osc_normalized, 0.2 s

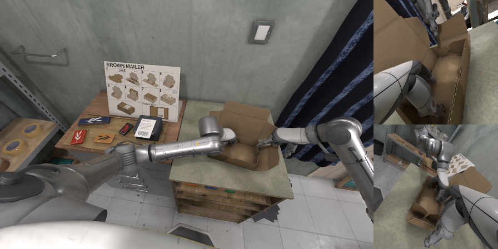R 534 -245 979, 2 6 -100, 22 97 6, 65, tips 10 -4 134, 17 107 136, 7 47 80, -11 43 71. L 557 -62 886, 1 -1 -100, -65 76 -1, 41, tips 12 -12 133, 16 -91 135, 7 -47 80, -11 -44 71. Base. Head 15 50. Camera 126 19 1540, 62 17 -77, 26 -97 0

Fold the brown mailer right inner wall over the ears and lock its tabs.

[-0.010, -0.039, 0.019, 0.053, -0.011, -0.011, -0.01, 0.008, 0.037, 0.000, 0.000, -0.043, 0.000, 0.000, 0.000, 0.000, 0.000, 0.000, 0.000, 0.000, 0.000, 0.000, 0.000, 0.000, 0.000, 0.18, 0.000, 0.000, 0.000, 0.000, 0.000, 0.000, 0.000, 0.000, 0.000, 0.000, 0.000, 0.000, 0.000, 0.000, 0.000, 0.000, 0.000]
